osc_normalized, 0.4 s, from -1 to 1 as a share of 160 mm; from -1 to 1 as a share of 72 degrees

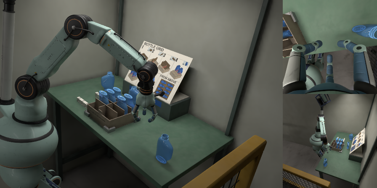R 335 -406 174, 15 10 -98, -68 -71 -18, 47, tips 0 -32 147, 27 16 146, -28 16 146. Base. Camera -447 -1148 805, 64 64 -43, 74 -67 10

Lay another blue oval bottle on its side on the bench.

[-0.079, -0.636, 0.018, -0.098, -0.172, 0.094, 0.33, 0.000, 0.000, 0.000, 0.000, 0.000, 0.000, 0.000, 0.000, 0.000, 0.000, 0.000, 0.000]
